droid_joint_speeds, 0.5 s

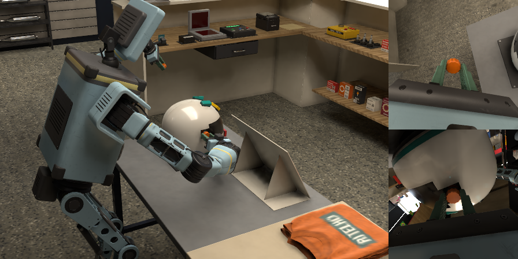R joints 70 33 -66 73 -25 56 85, 524 -48 159, -3 100 1, -98 -3 18, 30. L joints 78 71 -30 117 -118 94 1, 519 441 366, 60 15 -79, -36 -82 -44, 30. Torso joints 437. Base. Camera -471 -1832 1139, 42 80 -42, 89 -46 0

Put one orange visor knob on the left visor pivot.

[0.22, 0.06, -0.41, 0.01, 0.41, -0.08, 1.63, 0.84, 0.00, 0.00, 0.00, 0.00, 0.00, 0.00, 0.00, 0.84, 0.000, 0.000, 0.000, 0.000]
